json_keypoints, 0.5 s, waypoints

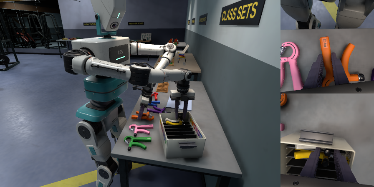R 504 55 103, 2 -2 -100, 91 42 1, 34. L 232 66 29, -24 -8 -97, -34 94 0, 21. Base. Camera 616 -768 606, -38 83 -40, 91 41 -1
{"right": {"points": [502.1, 57.1, 222.5, 479.4, 43.8, 102.3, 528.6, 66.8, 102.7]}, "left": {"points": [261.6, 76.6, 145.3, 225.4, 85.8, 29.4, 239.3, 47.1, 29.3]}, "base": [0.0, 0.0, 0.000]}

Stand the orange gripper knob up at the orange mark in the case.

{"right": {"points": [479.6, 56.3, 313.7, 459.8, 37.6, 193.7, 502.0, 71.8, 193.7]}, "left": {"points": [293.2, 99.9, 200.6, 248.2, 62.4, 95.4, 263.8, 49.7, 95.2]}}
